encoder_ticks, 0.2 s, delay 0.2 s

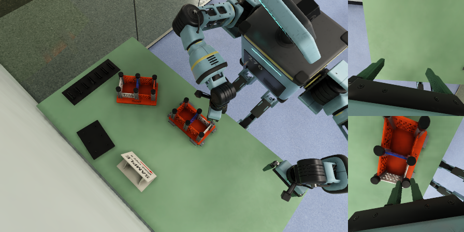R joints 136 10 -105 97 -72 77 -46, 449 12 116, -1 -1 -100, -78 -63 1, 23. L joints 128 73 -89 113 97 -99 41, 439 385 152, 0 0 -100, 0 -100 0, 110. Torso joints 397. Base. Camera 886 181 1028, -31 -27 -91, -78 62 8
3597,2162,853,3154,1224,2926,1522,23,3500,2878,1036,3337,3151,927,2514,110,397,0,0,2048

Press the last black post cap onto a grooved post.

3584,2112,859,3112,1220,2924,1533,0,3500,2878,1036,3337,3152,927,2514,110,397,0,0,2048
